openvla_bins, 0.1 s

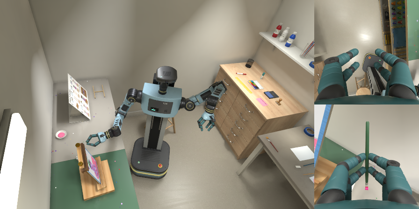R -519 289 1578, -90 36 -26, -40 -90 15, 1, tips 19 -7 131, 19 10 131, -19 9 130, -19 -8 130. L 341 169 1504, -15 88 45, -97 -4 -25, 36, tips 19 26 131, 19 -26 131, -19 -26 131, -19 26 131. Base. Camera 1589, 12 -70 -70

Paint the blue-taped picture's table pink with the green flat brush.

145 137 119 134 114 127 0 128 128 128 128 128 128 128 128 128 128 128 128 128 128 128 128 128 128 83 128 128 128 128 128 128 128 128 128 128 128 128 128 128 128
